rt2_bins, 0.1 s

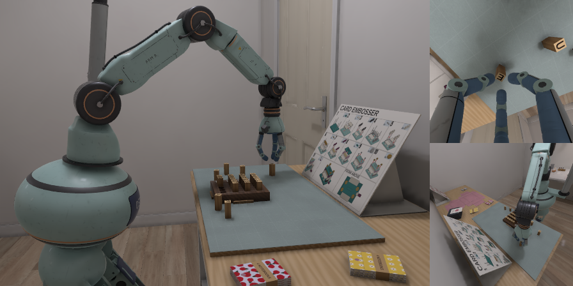R 534 184 84, 0 0 -100, -47 88 0, 26, tips 0 -21 146, 18 10 147, -18 11 147. Base. Camera 189 -1007 364, 11 98 -18, 99 -12 -3

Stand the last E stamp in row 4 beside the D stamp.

0 128 128 123 128 128 129 209 128 128 128 128 128 128 128 128 128 128 128 128
